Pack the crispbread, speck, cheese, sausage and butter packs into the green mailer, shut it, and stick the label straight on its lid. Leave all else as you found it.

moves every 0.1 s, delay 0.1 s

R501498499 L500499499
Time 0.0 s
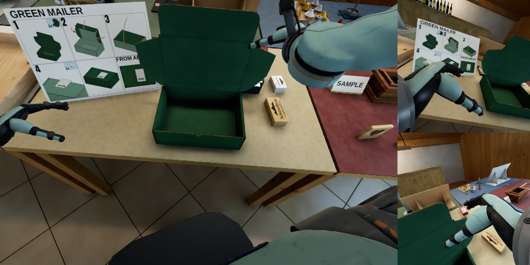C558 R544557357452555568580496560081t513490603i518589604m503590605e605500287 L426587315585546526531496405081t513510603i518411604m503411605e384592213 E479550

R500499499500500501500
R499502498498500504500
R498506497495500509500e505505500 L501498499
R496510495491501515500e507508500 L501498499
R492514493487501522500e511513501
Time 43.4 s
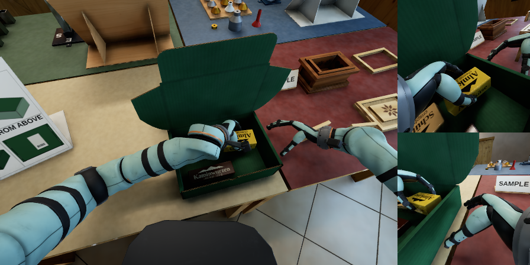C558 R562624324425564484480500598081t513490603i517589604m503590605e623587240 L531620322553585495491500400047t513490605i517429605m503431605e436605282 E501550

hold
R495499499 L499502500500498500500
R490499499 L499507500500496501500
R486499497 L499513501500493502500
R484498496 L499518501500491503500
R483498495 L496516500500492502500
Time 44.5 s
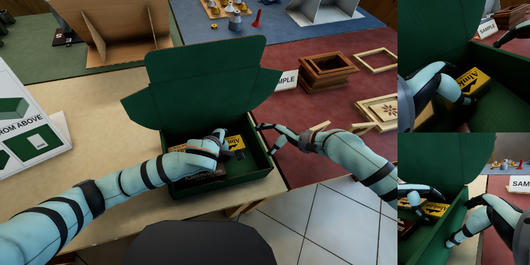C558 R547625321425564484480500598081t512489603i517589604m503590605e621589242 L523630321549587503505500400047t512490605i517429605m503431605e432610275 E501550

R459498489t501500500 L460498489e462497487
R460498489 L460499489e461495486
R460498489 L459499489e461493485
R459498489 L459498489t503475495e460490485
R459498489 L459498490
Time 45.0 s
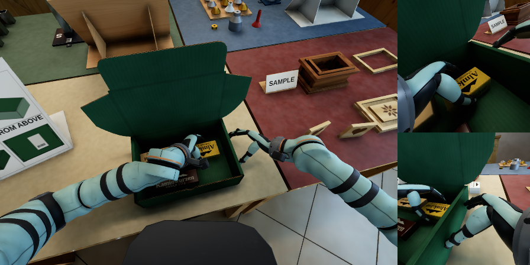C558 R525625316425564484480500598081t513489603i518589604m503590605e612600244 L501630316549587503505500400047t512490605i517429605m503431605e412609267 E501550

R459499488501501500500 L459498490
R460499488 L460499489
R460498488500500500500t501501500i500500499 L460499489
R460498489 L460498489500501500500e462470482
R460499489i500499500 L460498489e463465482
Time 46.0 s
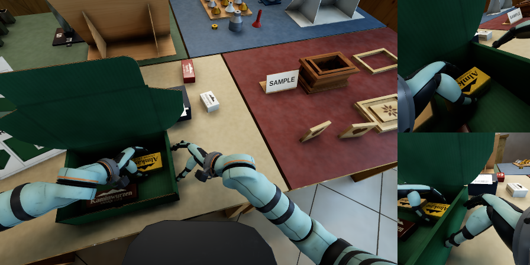C558 R480625304425564485480500598081t513490603i517585605m503590605e572620245 L456630305550587502504500400047t514490605i517429605m503431605e372576242 E501550

R485498495i500494501e492500506 L486500496
L494499498
R499499498t500501500
Ri501496501 L501499499t500475495i501513499
hold
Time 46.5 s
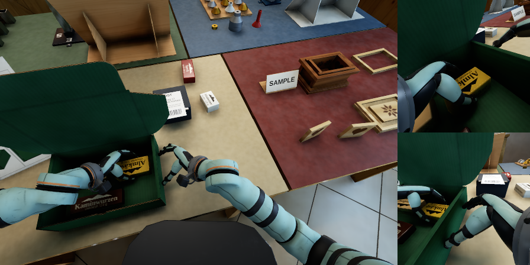C558 R474625303425565486481500598081t513489603i517579606m503590605e570620246 L450631304549587502504500400047t514490605i517429605m503431605e370572240 E501550

hold
Ri501498500
Ri501499500
hold
Ri501498501
hold
Ri501499500
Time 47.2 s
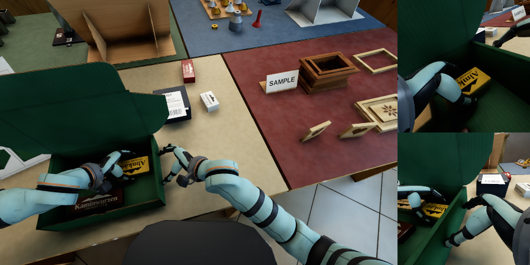C558 R474625303425565486481500598081t513490603i517579606m503590605e569620246 L450631304549587502504500400047t513490605i518429605m503431605e370573240 E501550

Ri501500499
Ri501501499
Ri501501500
hold
hold
hold
Ri501500500
hold
hold
Lt502475495i499513499m500512497
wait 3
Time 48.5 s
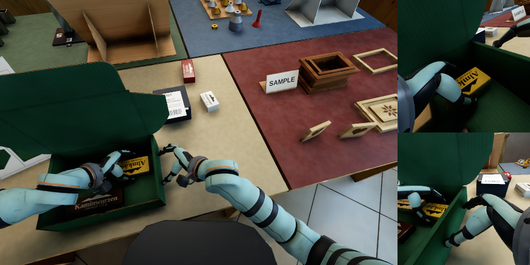C558 R474625303425565486481500598081t513490603i517580606m503590605e570620246 L450631304549587502504500400047t513490605i518429605m503431605e370573240 E501550

hold
hold
hold
Ri502501500
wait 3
Ri501501500
hold
Ri501502499
hold
hold
Ri501500501
Ri500499501
Ri500498501
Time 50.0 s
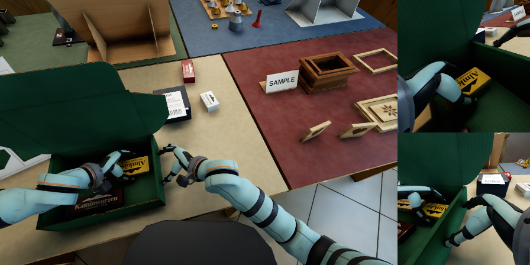C558 R474625303425565486481500598081t513490603i518581606m503590605e570620246 L450631304549587502504500400047t513490605i518429605m503431605e370572240 E501550

Ri500500499
Ri500501499
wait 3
Ri501499500
Ri501498501
hold
Ri500497501
hold
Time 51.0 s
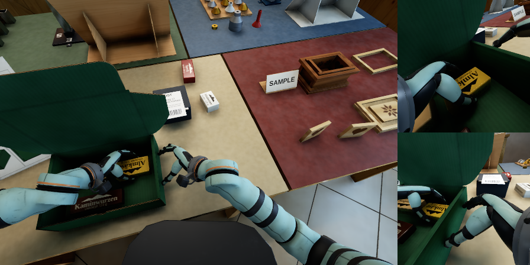C558 R474625303425565486481500598081t513490603i518581606m503590605e570620246 L450631304549587502504500400047t513490605i518429605m503431605e370572240 E501550

hold
Ri500497501
hold
Ri500498500
hold
Ri501500500
Ri501499500
hold
Ri501500500
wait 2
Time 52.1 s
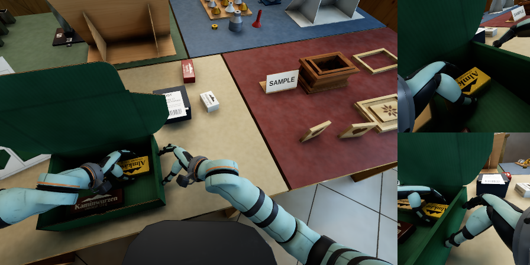C558 R474625303425565486481500598081t513490603i517580606m503590605e570620246 L450631304549587502504500400047t513490605i518429605m503431605e370572240 E501550

hold
hold
Ri501499500
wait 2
Ri501498501
hold
Ri501499500
Ri501501499
hold
Ri501500500
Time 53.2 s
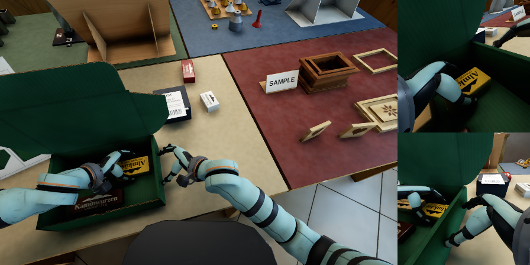C558 R474625303425565486481500598081t513490603i517580606m503590605e570620246 L450631304549587502504500400047t513490605i518429605m503431605e370572240 E501550

R503498500i501499501 L501500499t501486498i500507500m500507499
R508496501i501498501 Lt500499500i500501500m500501500
R515493507500499500500i500504500 L500500499t500501500i500499500m500499500
R521487516500498500500i500508498 Lt500501500i500498500m500498500
R524481524501498499500i500509498 Lt500501500i500498500m500498500
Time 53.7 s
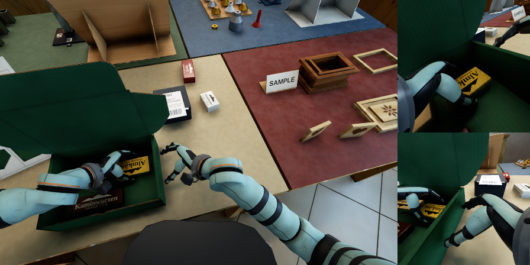C558 R477624304425565485481500598081t513490603i518580607m503590605e573620248 L450631304549587503504501400050t513492605i518428605m503430605e370573240 E501550

R523477532501497498500 L501498500t500502500i500497500m500498500
R523477537501497498500 L501496499500500499500t499509500i500493500m500493500
R523479539501497498500 L499494498500499498500t499511500i500492500m500491500
R524483540501496498500 L497491497500496495500t499508500i500495500
R525488541501496498500 L494486496501494491500t500503500i500499500
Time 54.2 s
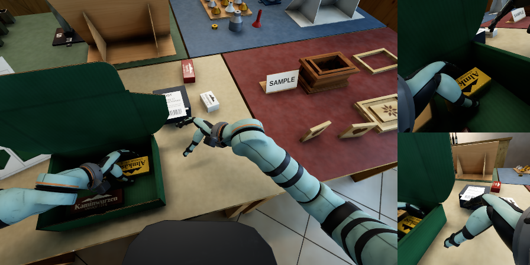C558 R490613322428567482475500597081t513490603i518588605m503590605e583610266 L450630303551586502505500400065t513499605i518420606m503423605e369572239 E501550

R526492542501496498500 L485485494501493492500i500501500
R526496542501497497500 L472490492500492497500t500499500
R525501542501497497500 L462495491500491502500
R524505542501496498500 L458498490500492505500e495466481
R524510541501497498500 L462502491499493507500e497472487
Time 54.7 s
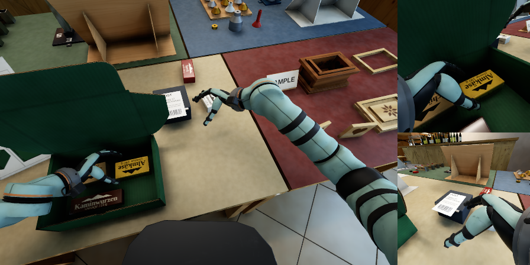C558 R504611345433571477468500595081t513490603i518588605m503590605e590597280 L438625301557582510518500402070t513502605i518420606m503420605e366560228 E501550

R524515540501497497500 L471508493498494508500
R520518538501497497500 L480511495498496508500
R510519535501498498500 L489512497498498508500
R502516528501498498500 L496509498499499505500
R497511518 L499504498
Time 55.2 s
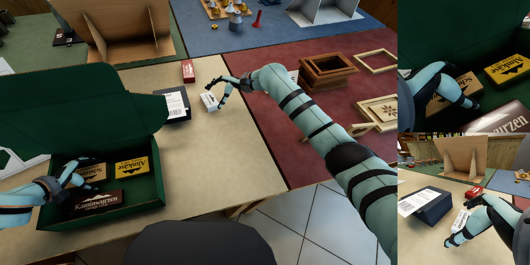C558 R514620369437573473461500592081t513490603i518588605m503590605e579589293 L423630298543589512527500404069t513501605i518420606m503420605e366555224 E501550

R496506508501500498500 L500500498500500501500
R498502501
R500500499
hold
L501498500
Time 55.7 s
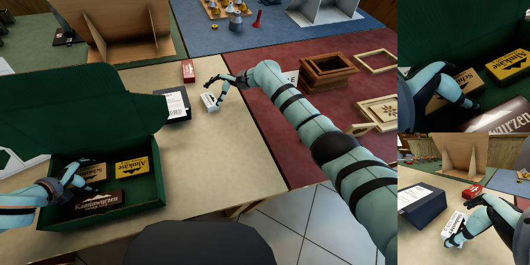C558 R513623373439574473460500592081t513490603i518588605m503590605e575588295 L423631298542590512527500404069t513501605i518420606m503420605e366555224 E501550

hold
hold
hold
hold
R503498499 L502498498
hold
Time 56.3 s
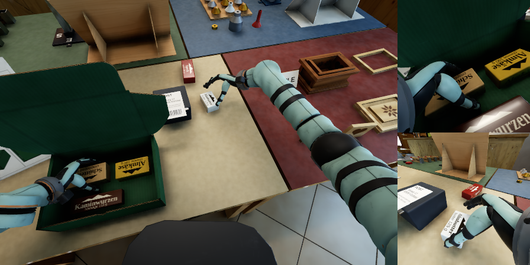C558 R513623373439575473461500592081t513490603i518588605m503590605e575588295 L424631298542590512527500404069t513501605i518420606m503420605e366555224 E501550

R502498498 L501498499
hold
R501499499
hold
hold
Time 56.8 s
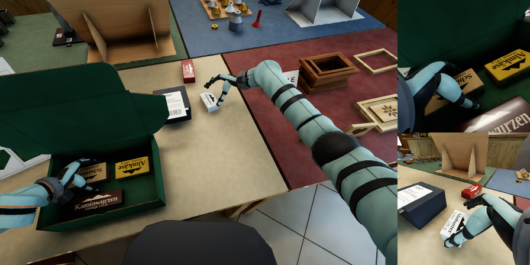C558 R514623373439574473461500592081t513490603i518588605m503590605e576588295 L424631298542590512527500404069t513501605i518420606m503420605e366555224 E501550

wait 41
R499507498t500510502i499496501m500495500 Lt500497500i500504500m500504500
R497516497t500511502i499495501 Lt500496500m500505500
R496519496i500495500m500495500 Li500504500m500505500
R496518496t499506500i500499499m500495500 Lt500496500i500504500m500505500
R498512497t499500500i500504499m500495500 Lt500496500i500504500m500505500
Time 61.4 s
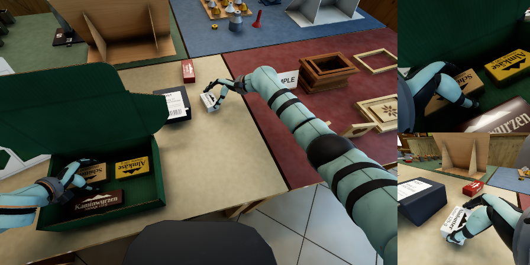C558 R512629372439574473460500592074t513498605i518583606m503585605e573589294 L424631298542590512527500404062t513498605i518423606m503424605e366555224 E501550

Rm500495500 Li500504500m500505500
Rt500505501i498499500m500499500 Lt500497500i500504500m500505500
Rt500517501i498489503m500496500 Lt500497500i500504500m500505500
Rt501527500i499483504m500493501 Lt500501500i500504500m500499500
Rt500530499i499482503m500491500 Li500505500m500499500
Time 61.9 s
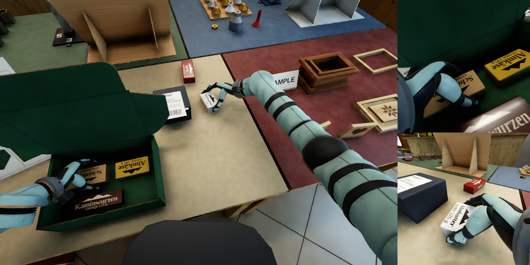C558 R512632372439574474461500592074t514498604i519587605m503582605e572590294 L424631298542590512527500404053t513495605i518429606m503429606e366555225 E501550

Rt500528499i499481503 Lt500495500i500502500m500502500
R501499499 Lt501484499i500508499m500506499
R501493498 L503499499500501500500t502474497i499513498m500509498
R500486495 L506498499t502474496i499515498m500509498
R498479482500501500500 L508498499500502500500t501474495i499516497m500510498
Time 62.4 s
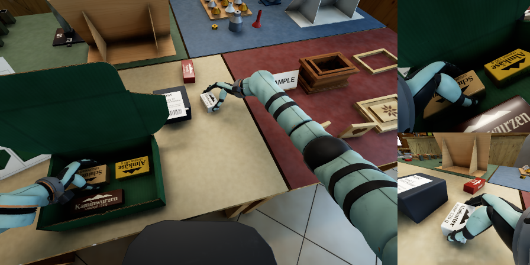C558 R512631372439575474461500592071t512499604i519584605m503582605e572590294 L424631298543590512527500404050t513493605i518431605m503430605e366555225 E501550

R496477468499502499500 L508498498
R494478456498501499500 L508498497500502500500i500517497m501510498
R493479449498501500500e528512477 L507498498500502500500t501475496
R492481447498501500500
R491482448497501499500
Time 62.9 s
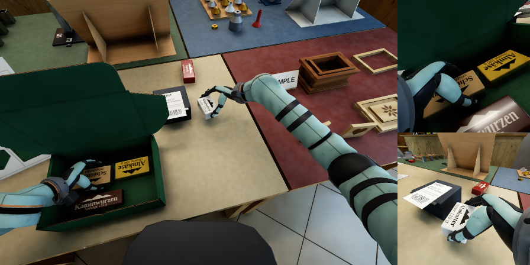C558 R509621354440575475464502593071t512500604i519584605m503582605e587595284 L428631297543590510523500403049t513493604i518432605m503431605e366557226 E501550

R489482448497501499500
R487482448497501499500
R483483449498501499500t503527499m500490500e502508488
R479484452498502499500e493511491
R472485455499502500500
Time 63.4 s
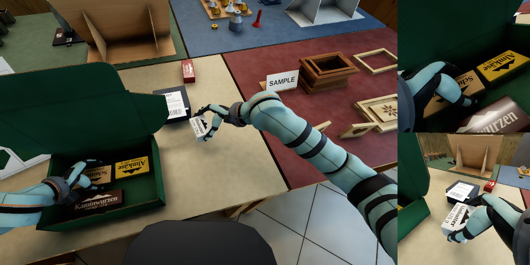C558 R500611324441576474468507594071t512500604i519584605m503582605e593600274 L428631297543590510523500403049t512493604i518432605m504431605e366557226 E501550

R466487459499502500500
R460490465500503500500
R456492471501503500500
R452494476501502501500
R450496480501502501500
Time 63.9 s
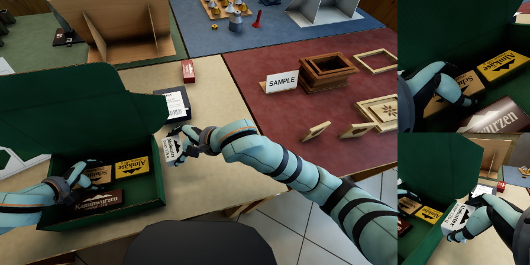C558 R479607305440576478473507596071t513500604i519585605m503582605e573607275 L428631297543590510523500403049t512493604i518432605m504431605e366557226 E501550

R450498484502503501500e455499510 Lt503474496i499516498
R451501488503503502500e460495510
R456510496503502503500e468497503
R464518502503500504500e478499499
R480518503502500503500e490501498
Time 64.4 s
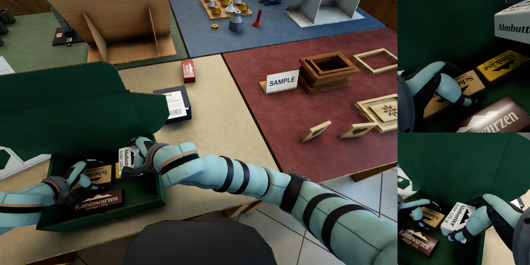C558 R454609300437576483477503597071t513500604i519584605m503582605e555607278 L428631297543590510523500403049t513493604i518432605m504431605e366557226 E501550

R494514502e498502497
R500508501501500501500e501501498
Re501500500
hold
hold
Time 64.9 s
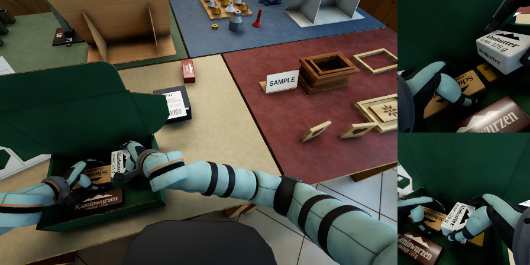C558 R448615301435574485477500597071t513500604i519584605m503582605e553607277 L428631297543590510523500403049t514493604i518432605m504431605e366557226 E501550

Rt501527499
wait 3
R501503499 Lt500487499i500508499m500505499
R501507499 Lt501500500i500501500m500501500
R501511500 Lt500501500i500499500m500499500
R501512499 Lt500501500i500498500m500498500
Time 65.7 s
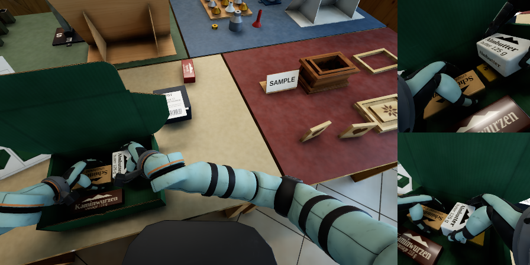C558 R449617301435574485477500597071t513500604i519584605m503582605e554608277 L428631297543590510523500403051t513494604i518431605m504431605e366557226 E501550

R501510499 Lt500501500i500498500m500497500
R501508499 Lt500502500i500497500m500497500
Lt500507500i500492500m500492500
Lt500505500m500494500
Lt499503500
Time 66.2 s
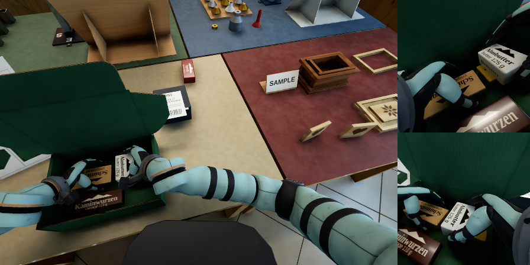C558 R448623301435574485477500597071t513500604i519585605m503582605e554609275 L428631297543590510523500403063t513500604i518425606m504424605e366557226 E501550

hold
R501500499t500520500i500488503m500493500 L501497499t499499500
R501501499t500507501i500496501m500498500 L500492499501501499500
Rt500499500i500499500m500501500 L498486498501500497500t500499500
Rt500499500i499498500 L494478497503496493500
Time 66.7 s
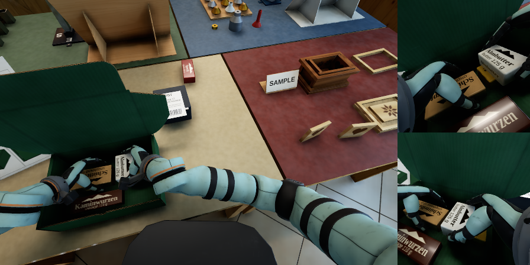C558 R448623301435574485477500597075t513498604i520588605m503582605e554609275 L428629297544589511523500403066t513501604i518422605m504422605e366554226 E501550

R501501499t499500500i499499500m500502500 L489472496506493490500
Rt499500500i499500500m500503500 L484472494509490489500
R501498498t499496500m500506500 L480473494510487489500
R501493498t499493499i498501500 L474476493509484492500
R502486499500501500500t499493498i498500500m500504500e498496504 L468479492509482495500
